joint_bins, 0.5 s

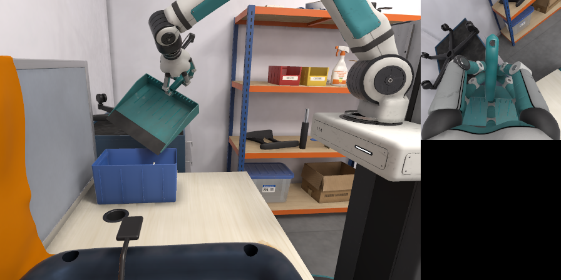R joints 15 27 95 -60 71 -71, 558 -343 349, -18 -80 -58, 0 59 -81, 52, tips 0 -25 145, 19 1 144, 11 11 146, -35 51 145, -14 -6 146. Torso joints 663. Camera 563 621 404, -12 -95 -28, -99 11 3

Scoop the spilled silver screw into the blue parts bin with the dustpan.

117 142 109 121 153 121 60 128 128 128 128 128 128 128 128 128 128 128 128 128 128 128 128
